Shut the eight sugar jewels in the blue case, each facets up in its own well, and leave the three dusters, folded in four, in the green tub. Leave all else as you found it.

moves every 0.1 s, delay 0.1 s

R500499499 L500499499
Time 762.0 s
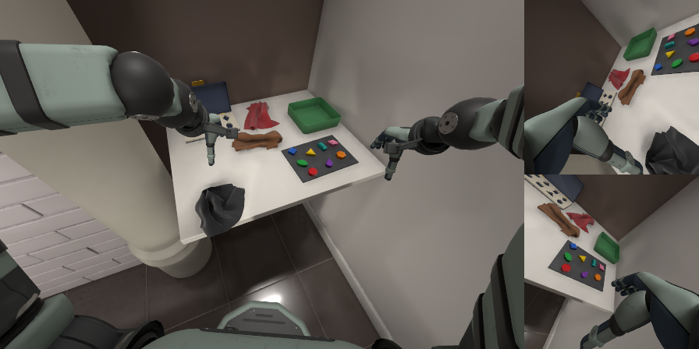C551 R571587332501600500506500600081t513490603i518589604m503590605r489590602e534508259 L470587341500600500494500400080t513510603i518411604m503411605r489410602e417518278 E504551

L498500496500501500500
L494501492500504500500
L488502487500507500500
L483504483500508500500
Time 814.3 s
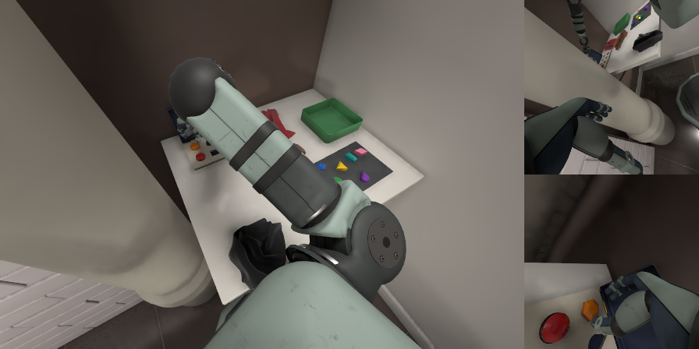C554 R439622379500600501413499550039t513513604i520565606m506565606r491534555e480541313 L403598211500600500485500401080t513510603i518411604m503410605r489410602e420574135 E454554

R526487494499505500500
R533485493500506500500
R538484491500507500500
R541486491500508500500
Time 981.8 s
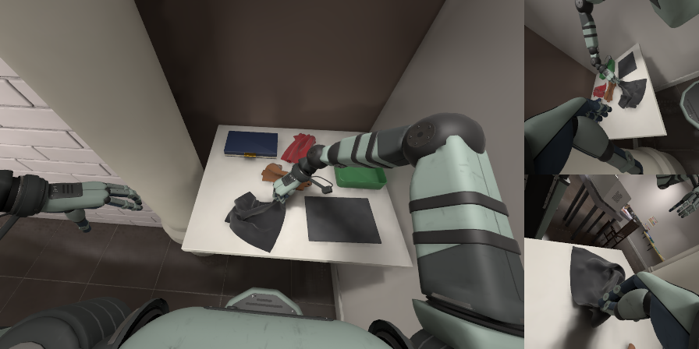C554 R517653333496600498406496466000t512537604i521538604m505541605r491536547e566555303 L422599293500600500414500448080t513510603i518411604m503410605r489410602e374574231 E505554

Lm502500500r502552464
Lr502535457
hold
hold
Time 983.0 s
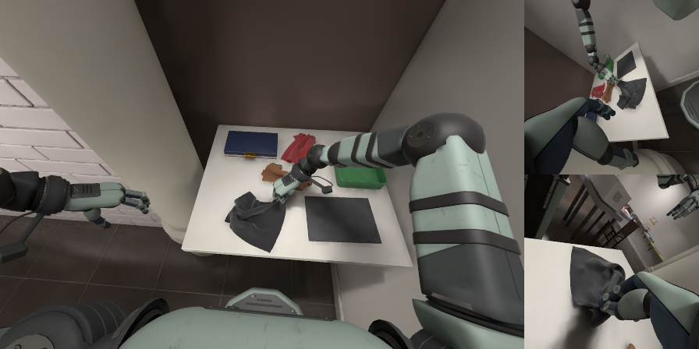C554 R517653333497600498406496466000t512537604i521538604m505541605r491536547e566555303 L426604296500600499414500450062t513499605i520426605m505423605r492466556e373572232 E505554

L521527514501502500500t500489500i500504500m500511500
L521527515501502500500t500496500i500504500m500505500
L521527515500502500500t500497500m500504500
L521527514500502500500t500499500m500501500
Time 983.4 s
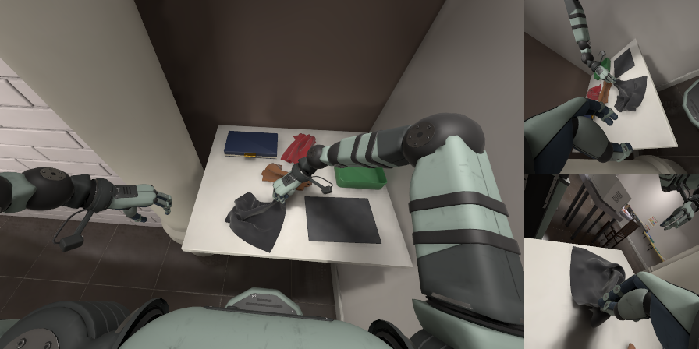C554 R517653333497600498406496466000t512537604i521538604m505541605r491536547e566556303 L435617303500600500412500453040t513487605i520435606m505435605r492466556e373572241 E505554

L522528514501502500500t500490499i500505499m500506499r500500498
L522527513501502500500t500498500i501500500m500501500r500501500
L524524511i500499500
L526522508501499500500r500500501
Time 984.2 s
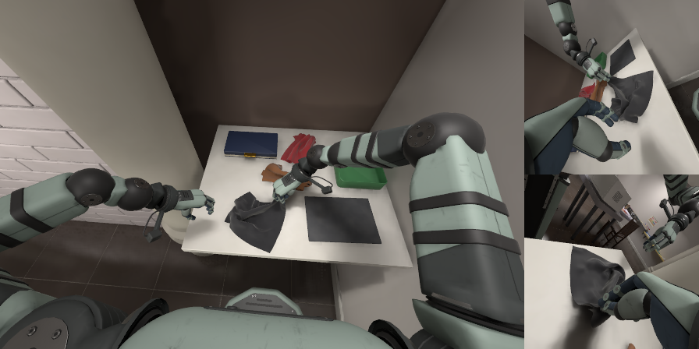C554 R517653333497600498406496466000t512537604i521538604m505541605r491536547e566555303 L456638312500600500412500452035t513484604i520437605m505437605r492466556e378576267 E505554

L537511493501490500500
L538511493501490500500
L537510493500490500500
L536511493500490500500e537514542
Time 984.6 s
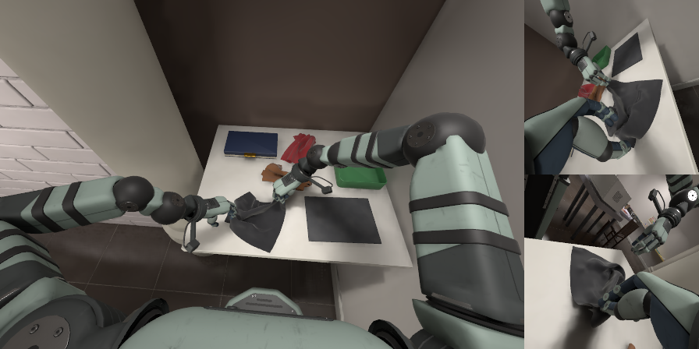C554 R517653333497600498406496466000t512537604i521538604m505541605r491536547e566555303 L472644310500600500420500440035t513484604i520437605m505437605r492466556e386581283 E505554

L534512493501490500500e542515539
L532513493501488500500e549511538
L531514493500487500500
L530514492500486500500e568498535
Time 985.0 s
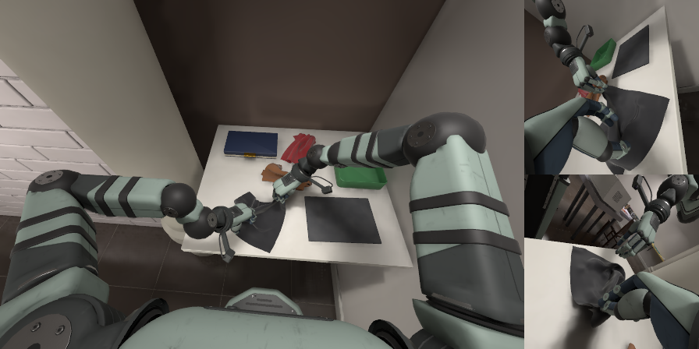C554 R517653333497600498406496466000t512537604i521538604m505541605r491536547e566555303 L487649307500600500431500427035t513484604i520437605m505437605r492466556e405586301 E505554

L528515491501485499500e579488530
L526515492502485499500e585483522
L522514493502487500500e580485511
L519511493501489500500e570482501
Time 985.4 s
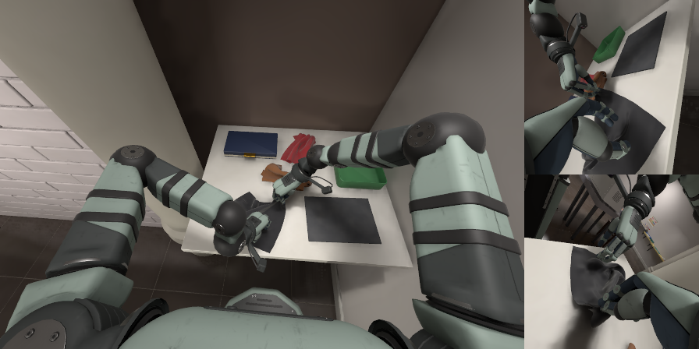C554 R517653333496600498406496466000t512537604i521538604m505541605r491536547e566555303 L499656304501600502448502415035t513484604i520437605m505437605r492466556e438582314 E505554

L513508494501491499500e554482497
L508505496501493499500e536488495
L504503497e517494497
Le502499500
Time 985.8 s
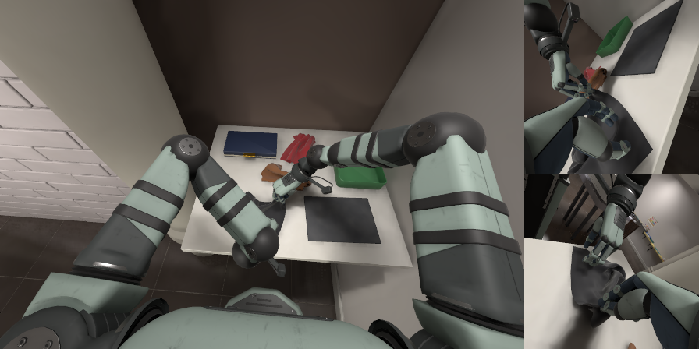C554 R517653333496600498406496466000t512537604i521538604m505541605r491536547e565555303 L505660303501600504460504409035t513484604i520437605m505437605r492466556e463575313 E505554

hold
L499499498
hold
hold
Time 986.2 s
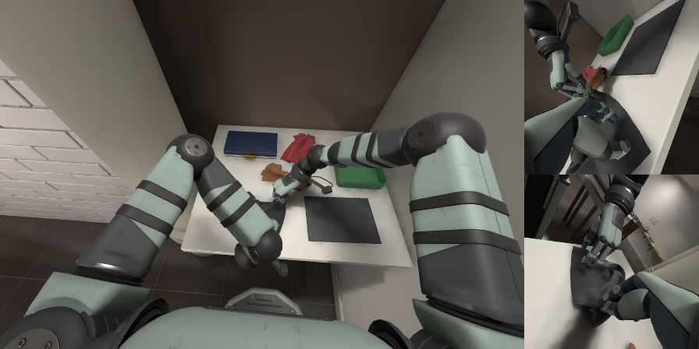C554 R517653333496600498406496466000t512537604i521538604m505541605r491536547e566555303 L506661302501600503460504408035t513484604i520437605m505437605r492466556e464575313 E505554

L499499498
L498499497
hold
hold
hold
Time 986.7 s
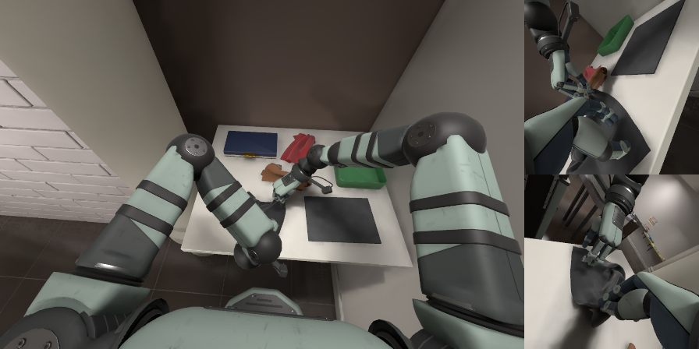C554 R517653333496600498406496466000t512537604i521538604m505541605r491536547e566555303 L505660302501600503460504408035t513484604i520437605m505437605r492466556e464575313 E505554

L500502496e504498499
L500504494e509497498
L500504494e509497498
L500505494e508500499
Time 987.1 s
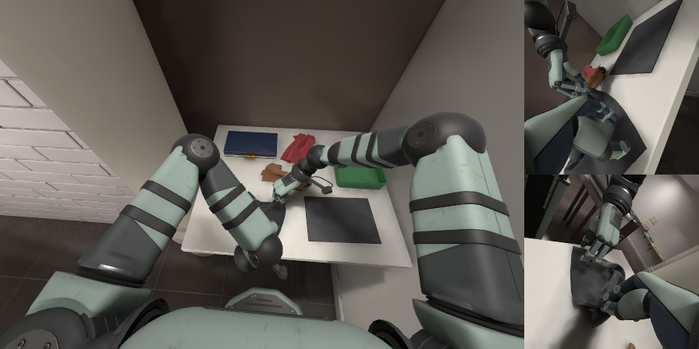C554 R517653333496600498406496466000t512537604i521538604m505541605r491536547e566555303 L505662301501600503460504408035t513484604i520437605m505437605r492466556e467574312 E505554

L499506496e506499498
L499506497e505498499
hold
hold
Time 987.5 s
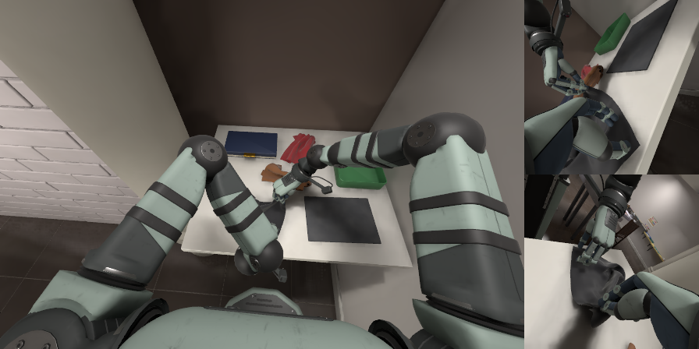C554 R517653333496600498406496466000t512537604i521538604m505541605r491536547e566555303 L505665300501600503460504408035t513484604i520437605m505437605r492466556e471574311 E505554

hold
L499500498
L499501499e500497501
L500502499e503495499
L500501498e505494498
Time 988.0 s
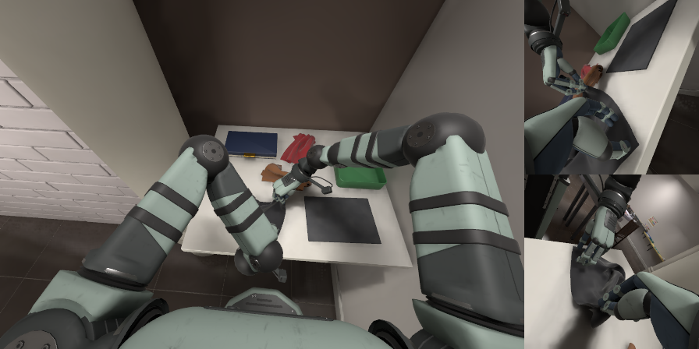C554 R517653333496600498406496466000t512537604i521538604m505541605r491536547e566555303 L505665300501600503460504408035t513484604i520437605m505437605r492466556e472573310 E505554

L499501498e503496499
L499501498
L499502498
L499502499
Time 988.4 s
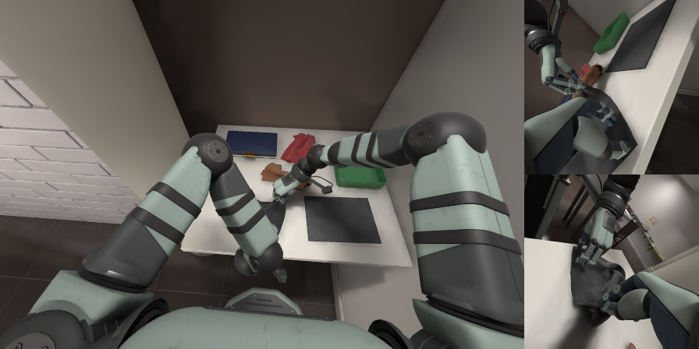C554 R517653333496600498406496466000t512537604i521538604m505541605r491536547e566555303 L505666300501600503460504408035t513484604i520437605m505437605r492466556e474571310 E505554

L499502499
L499499498
hold
L500500499
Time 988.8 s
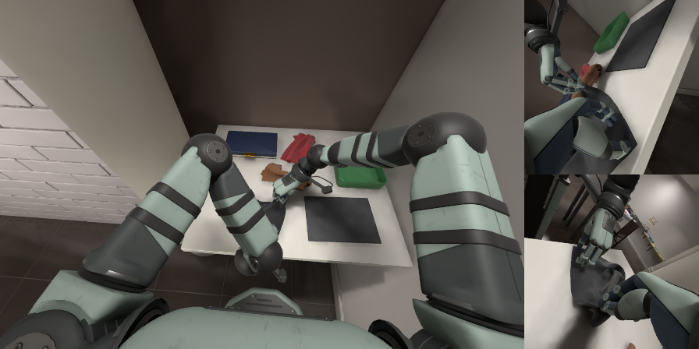C554 R517653333496600498406496466000t512537604i521538604m505541605r491536547e566555303 L505666300501600503460503408035t513484604i520437605m505437605r492466556e474572310 E505554

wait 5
L499501498
hold
hold
hold
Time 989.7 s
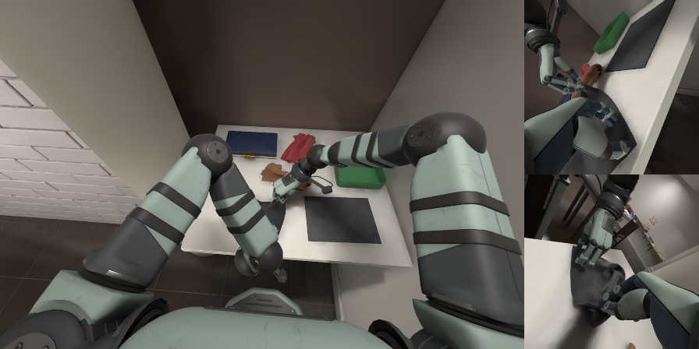C554 R517653333496600498406496466000t512537604i521538604m505541605r491536547e566555303 L505666300501600503460503408034t513484604i520437605m505437605r492466556e474572310 E505554

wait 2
Lt500497500i500503500m500503500
Lt500495500i500505500m500505500
Li500505500m500505500
Lt500496500i500505500m500505500
Lt500496500i500505500m500505500
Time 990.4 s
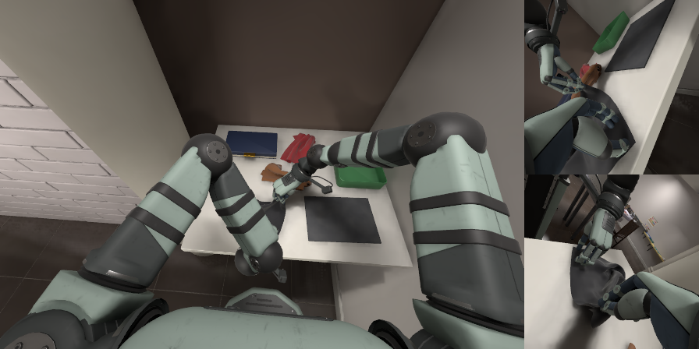C554 R517653333496600498406496466000t512537604i521538604m505541605r491536547e566555303 L505666300501600503460503408027t513481604i520441605m505441605r492466556e473572310 E505554

Li500505500m500505500
Lt500496500i500505500m500505500
Lt500496500i500505500m500505500
L500501499t500496500i500505500m500505500
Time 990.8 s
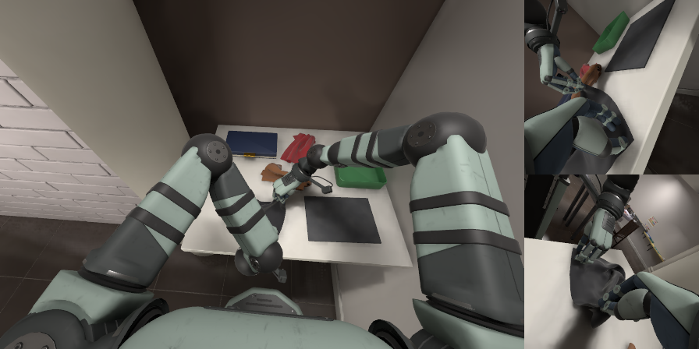C554 R517653333496600498406496466000t512537604i521538604m505541605r491536547e566555303 L505666300501600503460503408017t512477604i520447605m505447605r492466556e473572310 E505554

Lt500496500i500506500m500505500
Lt500496500i500506500m500505500
Lt500496500i500506500m500505500
Lt500495500i500506499m500505500
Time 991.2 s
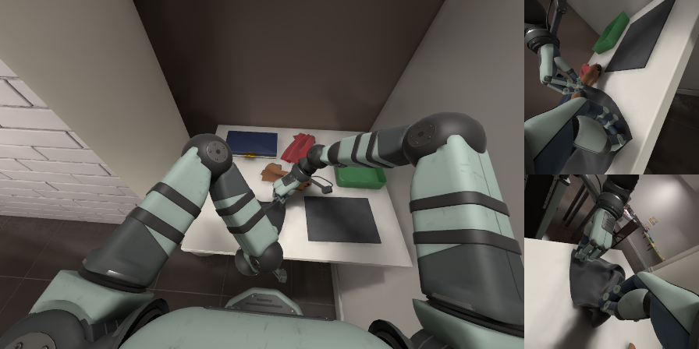C554 R517653333496600498406496466000t512537604i521538604m505541605r491536547e566555303 L505666300501600503460503408007t512473604i520454606m505454605r492466556e474572310 E505554

Lt501495500i500507498m500506500
Lt501495500m500506499
Lt500495500
Lt500495500m500502500
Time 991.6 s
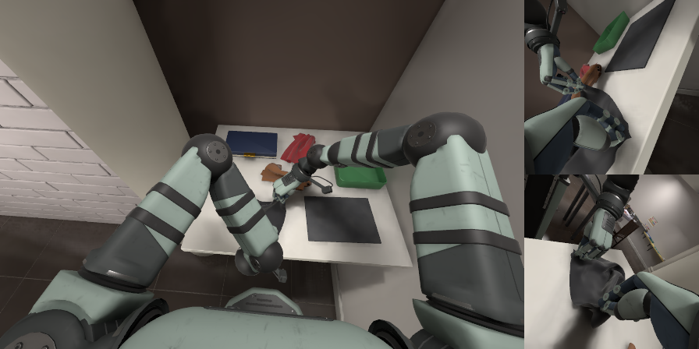C554 R517653333496600498406496466000t512537604i521538604m505541605r491536547e566555303 L505666300501600503460504408000t512469605i520461605m506460606r492466556e474572310 E505554

Lt500493500
L499501499t501492499
L499501499t501489497i499503499m499504498
Lt502477491i496509496m498510494r500500498
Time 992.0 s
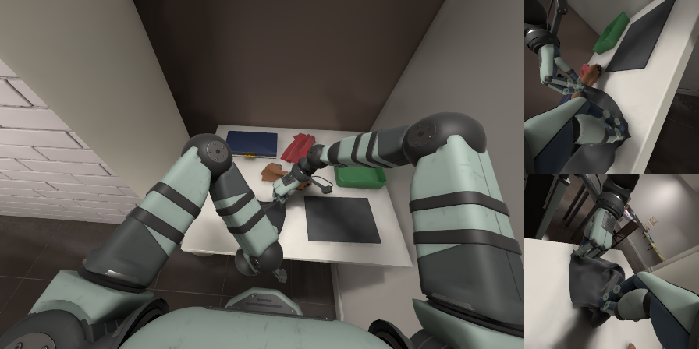C554 R517653333496600498406496466000t512537604i521538604m505541605r491536547e566555303 L505666300501600503460504408000t512467606i521460605m506460606r492466556e473572310 E505554

Lt504467484i494514493m497515490
Lt504465481i493515492m497516489r500500497
hold
Lr500500498
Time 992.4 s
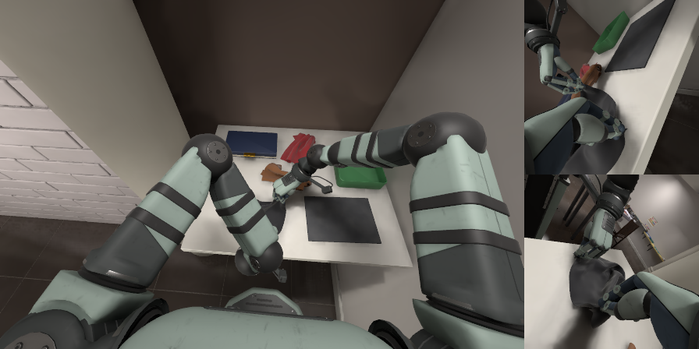C554 R517653333496600498406496466000t512537604i521538604m505541605r491536547e566555303 L505666300501600503460504408000t513460604i520461604m505462605r492466553e474572310 E505554

Lr500500498
Lr500500498
Lr500500498
Lr500500498
L499498499r500499498
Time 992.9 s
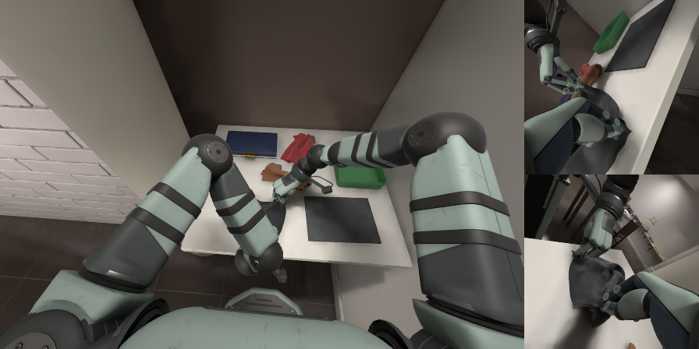C554 R517653333496600498406496466000t512537604i521538604m505541605r491536547e566555303 L505666300501600503460504408000t513459604i521461604m505462605r492466550e474572310 E505554

L499494500r500499498
L498492500
L498491500r500499499e499488500
L498491500e501484498
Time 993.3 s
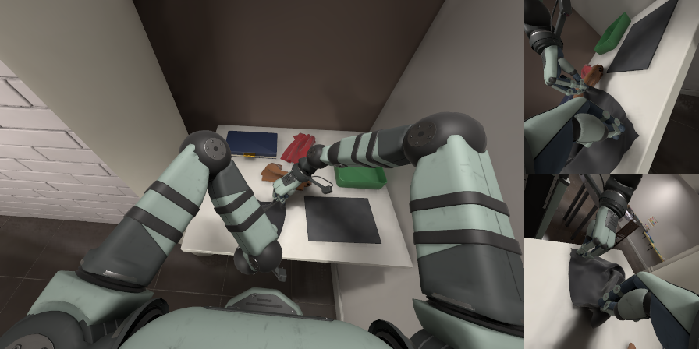C554 R517653333496600498406496466000t512537604i521538604m505541605r491536547e566555303 L505664300501600503460504408000t513459604i521461604m505462605r492465548e473570310 E505554

L498491499r500499499e501485498
L498493499t499504500i499497501m500496500r500500502e499489499
L499496499r500501504
Lr500502506
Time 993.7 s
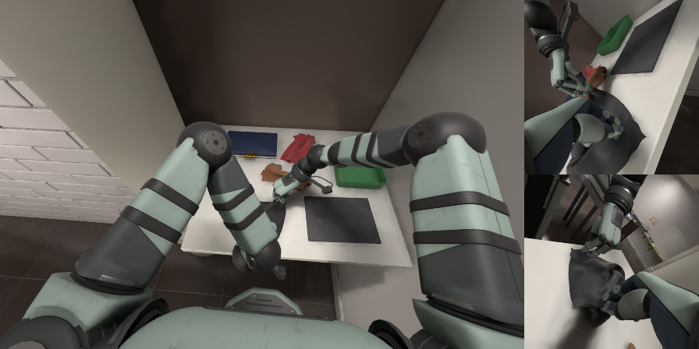C554 R517653333496600498406496466000t512537604i521538604m505541605r491536547e566555303 L504661301501600503460504408000t513460604i521459605m505461605r492464548e474564309 E505554

Lt500499499i499502499m500499500
Lt500496498i499504498m499501499r500500499
Lt500500499i500502499m500499500
Lt500499499m500499500r500499498
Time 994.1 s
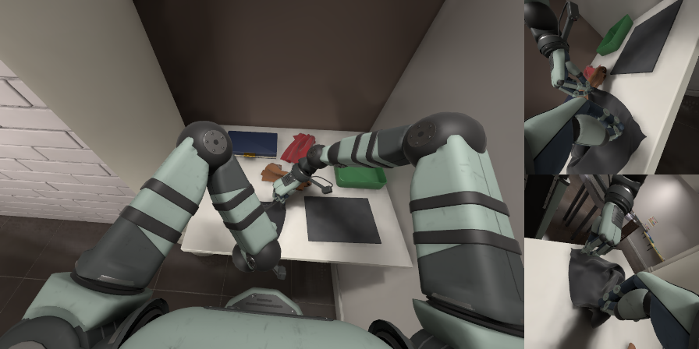C554 R517653333496600498406496466000t512537604i521538604m505541605r491536547e566555303 L504661301501600503460504408000t513460603i520458605m504460604r492466552e474564308 E505554

L500500499t500502500i500499500m500497501r500500501
L501500500500499500500t500512502i502491502m500487503r500500502
L501500500499498500500t500524501i501481501m500476503r500501504
L501500500499498500500t499526501i501481501m500474502r500501504
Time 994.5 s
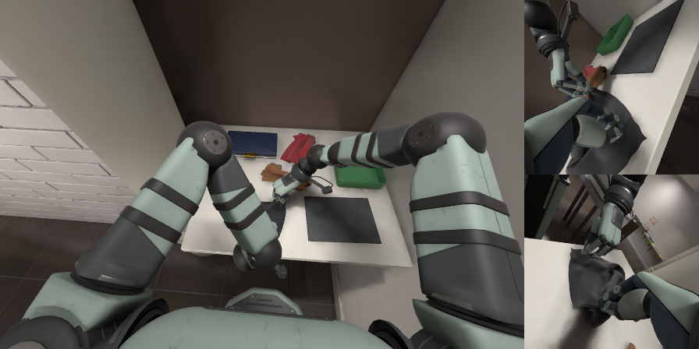C554 R517653333496600498406496466000t512537604i521538604m505541605r491536547e566555303 L505661301501600503461503408001t513466604i522452606m504453606r492466552e474564309 E505554

L501500500i500486499m500485499
L502500500500499501500i498492499r500500501
L502500500499498501500m500499499
L501500500499498500500
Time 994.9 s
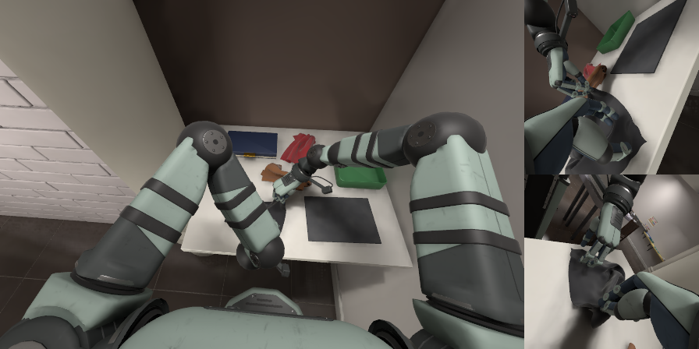C554 R517653333496600498406496466000t512537604i521538604m505541605r491536547e566555303 L506661302500600502463502407041t512488604i521435606m504433606r492466555e474564309 E505554

L501500500t500499501i499500500m501501500
L502500500500499500500
L502500500499498500500
L501500500499498500500
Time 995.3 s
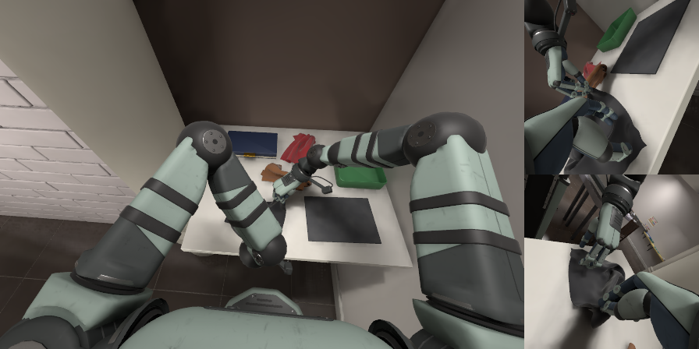C554 R517653333496600498406496466000t512537604i521538604m505541605r491536547e566555303 L507661303500600501465501406040t512487605i520434606m505434606r492466555e474564309 E505554

L501502499
L500505499
L499507499
L499507499
